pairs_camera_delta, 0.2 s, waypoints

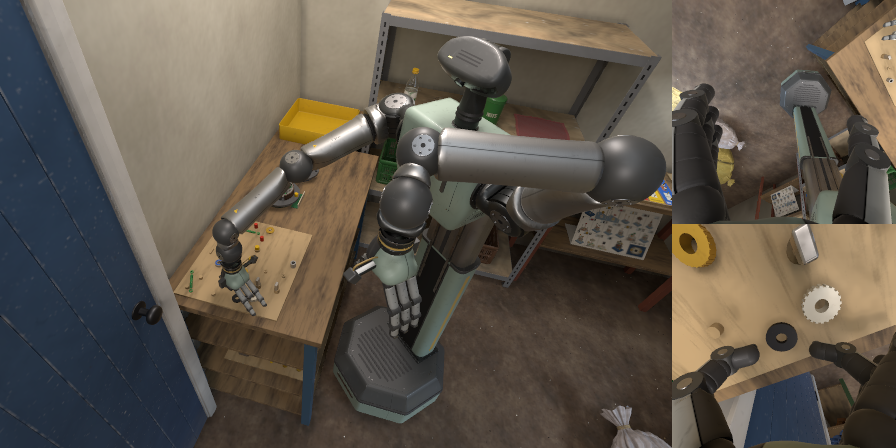R -338 241 1293, -7 70 71, 80 46 -37, 45, tips 0 -32 129, 23 103 129, 0 31 130, -23 97 134. L 85 135 717, -8 71 70, -51 -63 59, 126, tips 0 76 145, 23 -74 147, 0 -74 147, -23 -74 147. Base. Camera 1135, 8 -71 -70

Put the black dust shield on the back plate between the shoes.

R: position x=-3 y=+5 z=+4 rotation rx=-0.4 ry=-0.4 rz=+0.3 grip=-1 thumb thumb_x=+0 thumb_y=+0 thumb_z=+0 index index_x=+0 index_y=+0 index_z=+0 middle middle_x=+0 middle_y=+0 middle_z=+1 ring ring_x=+0 ring_y=+5 ring_z=-4 | L: position x=+0 y=+0 z=+0 rotation rx=+0.0 ry=+0.0 rz=+0.0 | base forward=+0 left=+0 turn_left=+0.0
